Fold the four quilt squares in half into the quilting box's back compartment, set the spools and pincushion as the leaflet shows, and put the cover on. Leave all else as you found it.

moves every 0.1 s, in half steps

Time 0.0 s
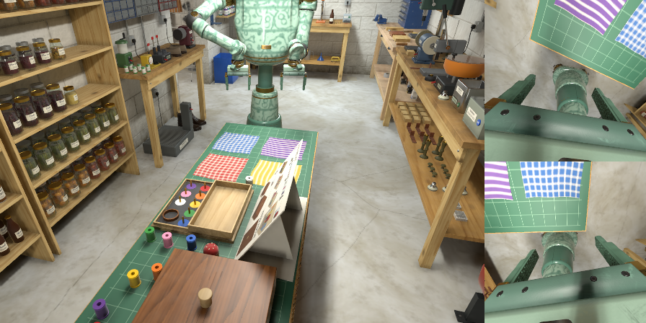C532 R491647682500600501400500505110e432561711 L567647677501600500400501505110e584609744

hold
Le511500497
Le527500492
Le535500489
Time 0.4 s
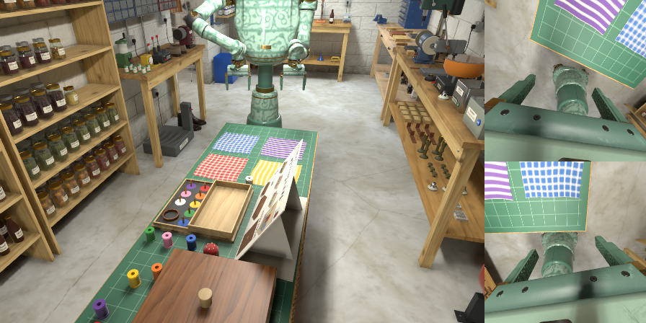C532 R491647682500600501400500505110e432561711 L567647677501600500400501505110e586609743

hold
hold
R499498502 L499498502
hold
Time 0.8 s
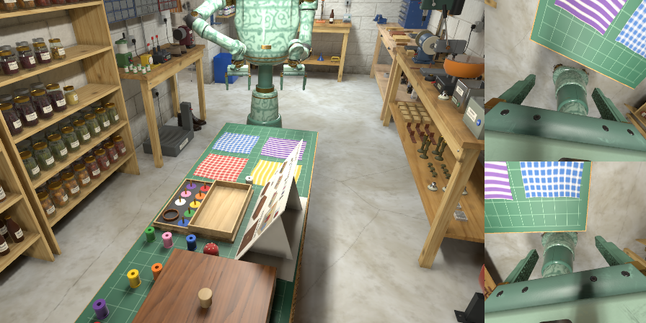C532 R491647682500600501400500504110e432561711 L567647677501600500400501505110e589609743

hold
hold
B502504498
B506512494
B512524487
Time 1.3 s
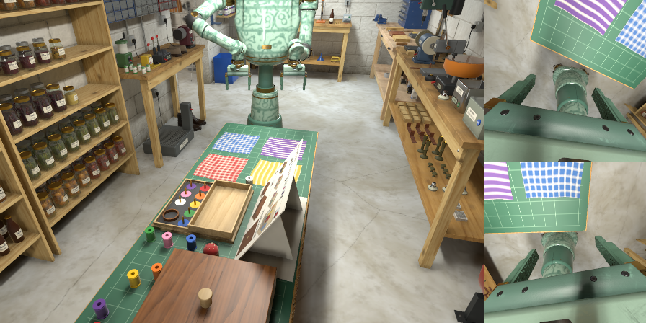C532 R491647681500600501400500505110e434561710 L567646676501600500400501506110e591609741

B518535481
R509500496 B522543477
B526550474
B528554471
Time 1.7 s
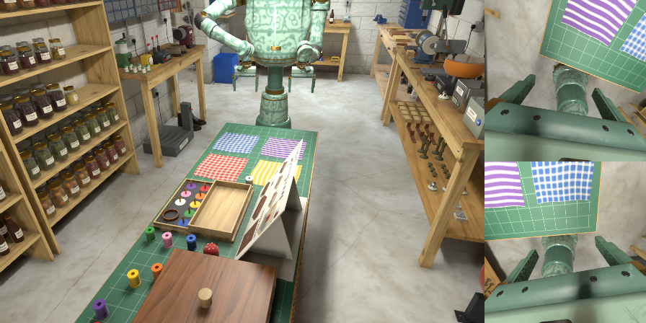C532 R503647674500600501401500511110e447561707 L578647664501600500401501512110e605609728

B529556470
B529556470
B528553472
B525548475
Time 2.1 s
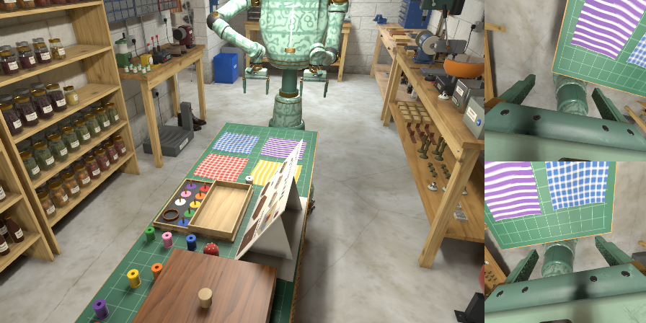C532 R517647663500600501402500520110e463561701 L591647647501600500402501521110e623609708

B521540479
B515530484
B510519489
hold
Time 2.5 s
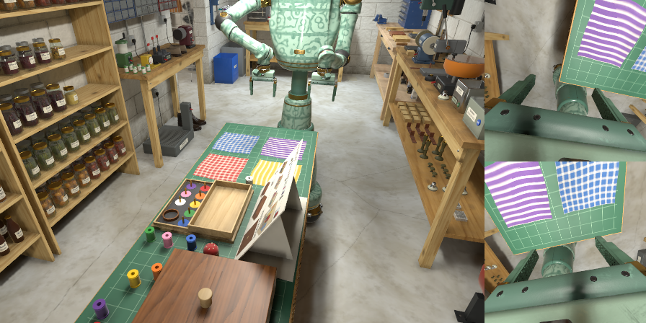C532 R524647656500600501403500525110e473561697 L598647636501600501403500526110e632609696

hold
hold
hold
hold
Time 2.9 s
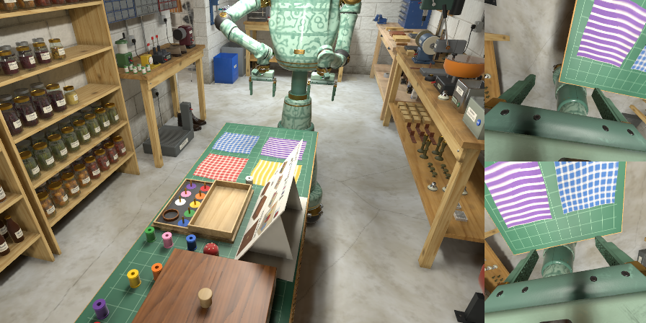C532 R524647657500600501403500525110e473561697 L597646636501600500403501526110e632609696

hold
hold
hold
hold
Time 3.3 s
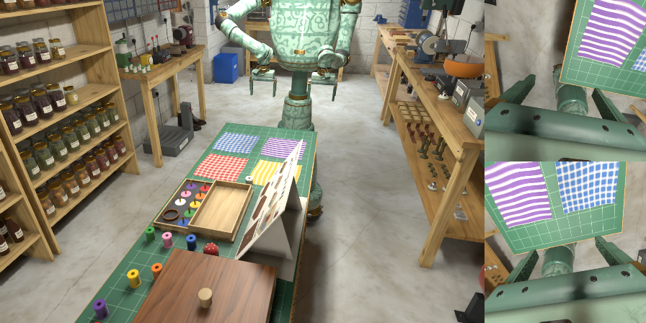C532 R524647656500600501403500525110e473561697 L597647636501600500403501526110e633609696

R504500502
R508500502502502496500
R516500504502506492500
R524498506505510487500e501500498
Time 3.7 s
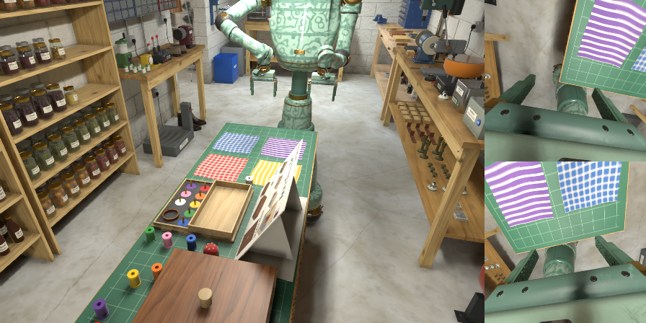C532 R526647657503600502404502527110e473561697 L597647636501600500403501526110e633609696

R533498506505512482500e502498496
R543496505507514479500e504500497
R551494507509518475500e503504499
R558490506511524472500e503504499
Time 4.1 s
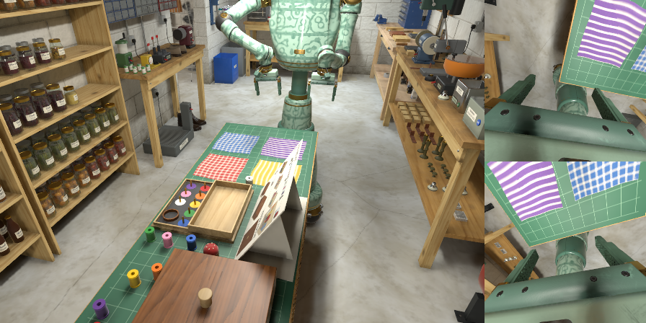C532 R534647658517598506408514537110e474561696 L597647636501600500403501526110e633609696

R565484505511528467500e503504499
R571478499513532464500e503504499
R575472495516536461500e505506498
R579464488518540458500e505508498
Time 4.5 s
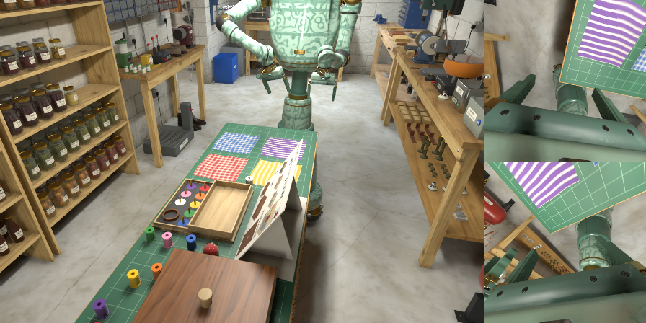C532 R548643658542590508425530559110e475562696 L597647636501600500403501526110e632609696

R579456479519546456500e505506498
R576450468523552453500e505508498
R571444456525556452500e507508499
R563440445528560452500e507510499
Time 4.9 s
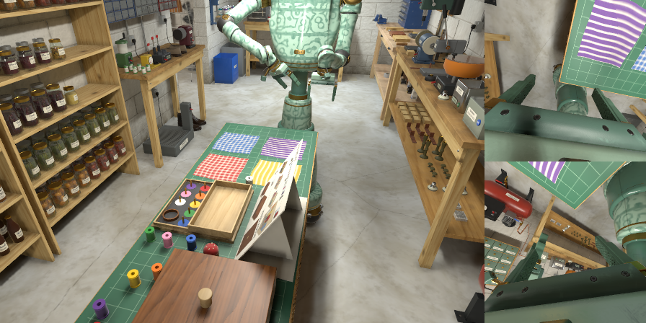C532 R564633652570571501463536585110e476564695 L597647636501600500403501526110e633609696

R554436434531566451500e506510501
R538438425534570450500e504510500
R523442415538572450500e507510499
R504450407542574452500e507512499
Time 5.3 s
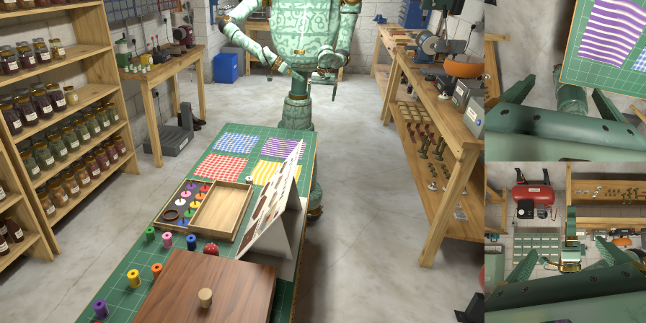C532 R573620637585546477518515597110e478565695 L597647636501600500403501526110e633609696

R488460403545578454500e510514498
R471476403549580456500e509512500
R456492408550580457500
R442508417554580459500
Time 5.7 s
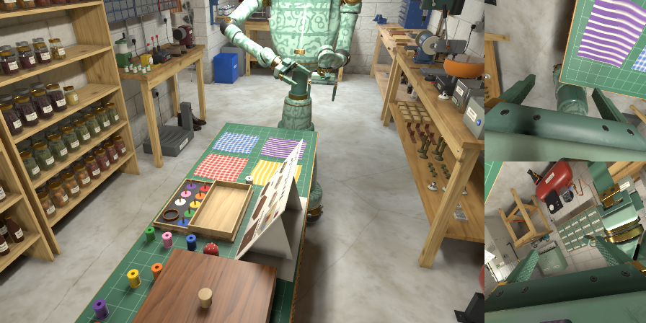C532 R568615617575535444565471570110e480567694 L597647636501600500403501526110e633608696

R433526430557580460500e507512499
R426542447559578461500
R427556468562576465500
R428556482562574470500e508506498
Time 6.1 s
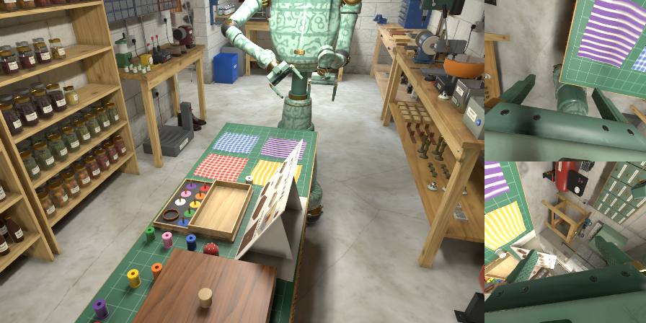C532 R554623605549547426574433507110e481569694 L597647636501600500403501526110e632609696

R431554493563574472500
R436544502559572475500
R439524508555570477500
R447506515553566481500
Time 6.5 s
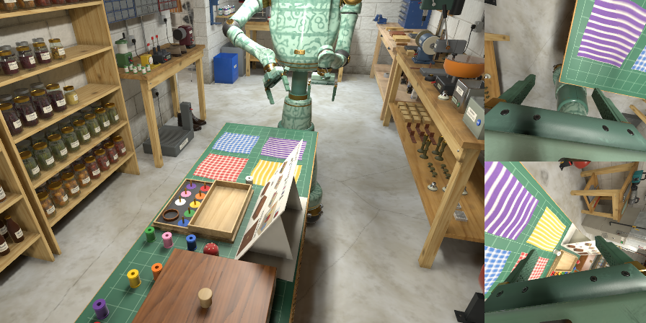C532 R540632604522571434548433444110e483568692 L597647636501600500403501526110e632609696

R456488519550562483500
R466476525548556487500
R474466531544550490500
R481460535542544493500
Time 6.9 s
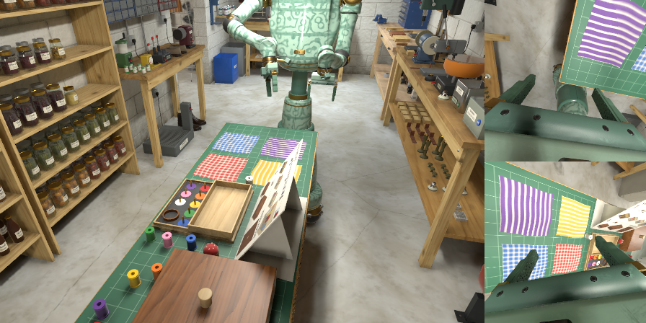C532 R532628609507589456511455411110e484562688 L597647636501600500403501526110e632609696

R487456536539538496500e509472482
R492454536534532496500
R498454538531526496500
R499454536528522499500e505472487
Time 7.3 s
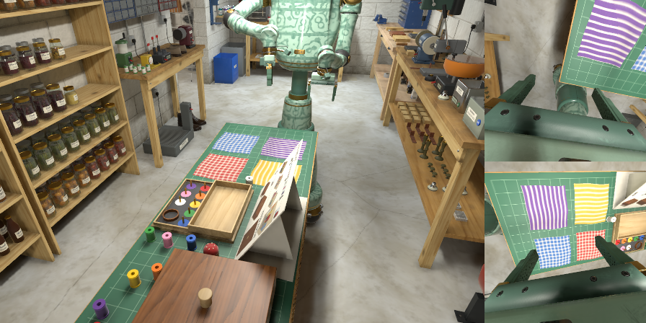C532 R530619617502598479487479403110e484556685 L597647636501600500403501526110e633609696

R501458532525516500500e506478489
R501462528521512500500e505482491
R499464522518510501500e505482491
R501470519515508501500e506486494
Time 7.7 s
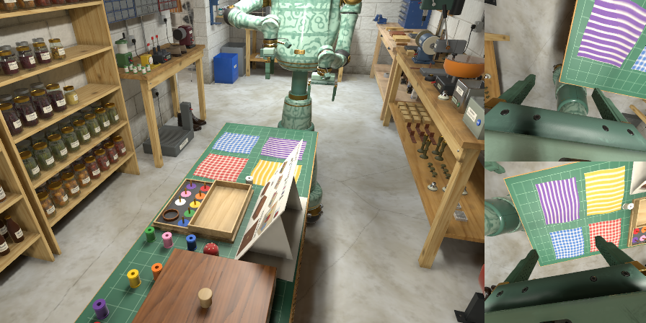C532 R530611623501600494477494403110e485552683 L597647636501600500403501526110e632609696

R501478514511506501500e505490496
R502482510506504501500
R501490507504502500500
hold
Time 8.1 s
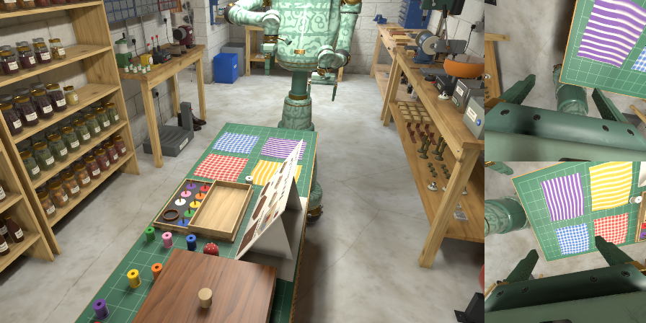C532 R530608625500600500474500403110e486550683 L597647636501600500403501526110e633609696

hold
hold
L495496497499504502500
L478486490497512505500
L456472481494526508500e500490466
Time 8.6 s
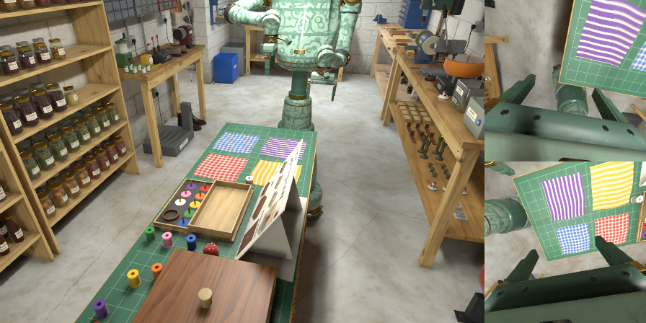C532 R530608625500600500474500403110e486550683 L595645635499600499404499529110e632608695

L434456471490542510500e502482445
L418442467488556514500e503472427
L408434469486566513500e501462417
L409430474485574510500e504450407
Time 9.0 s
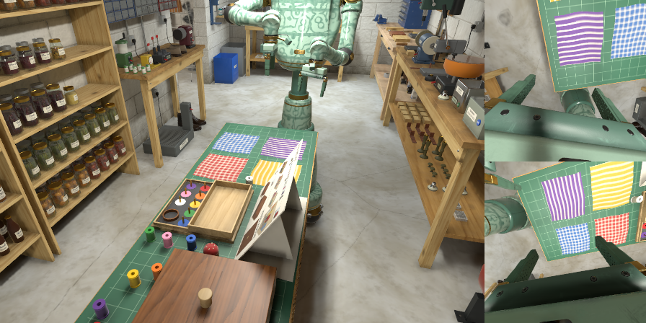C532 R530608625500600500474500403110e486550683 L579635628490599493422496563110e633603681

R499498502 L418430483487580507500e507436402
L433434489488582501500e513424400
L457444491491580495500e516412402
L482454486494574490500e519404410
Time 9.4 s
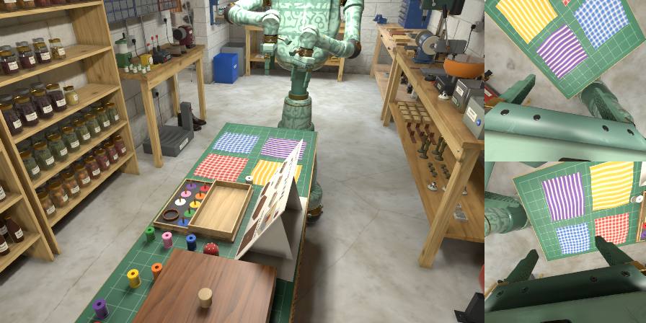C532 R530608625500600500474500403110e486550683 L565622625485599493469502595110e635588660

L504458480498566487500e523398419
L522464476500556487500e525398432
L537466470501544485500e526400443
L543466466503534486500e525406457
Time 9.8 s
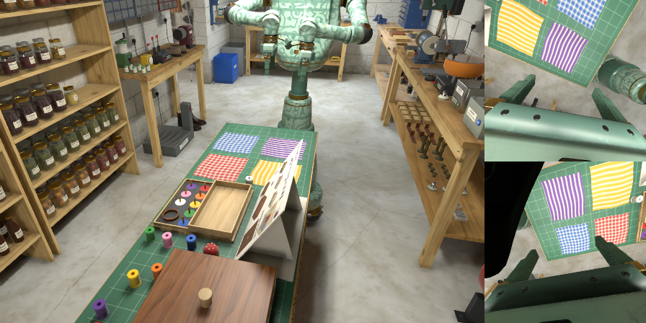C532 R530608625500600500474500403110e486550683 L568614620493600497510504599110e640567646

L545470467504524488500e523418469
L541472470504518493500e519434478
L534478475503512495500e516450486
L522484485502506496500e511466492
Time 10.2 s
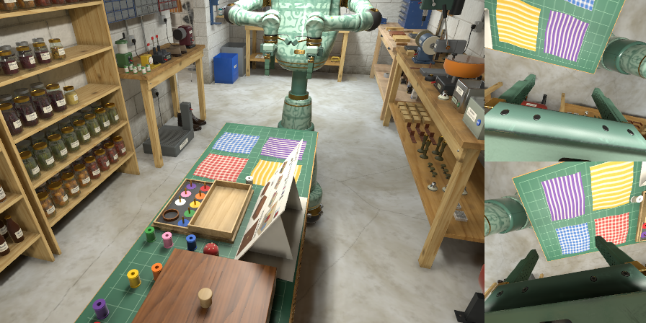C532 R530608625500600500474500403110e486550683 L577609614499600500524500597110e644552641

L511490492e505480496
hold
L502500501
hold
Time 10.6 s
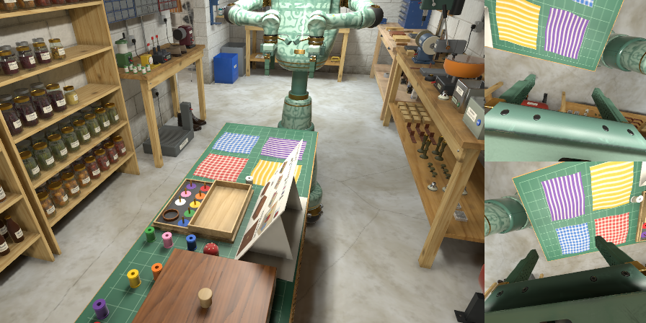C532 R530608625500600500474500403110e486550683 L578608613500600500525500597110e645550640

hold
hold
hold
L499498502
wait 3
R500502500 L501500503
R500506500e500508500 L501506503e500506500
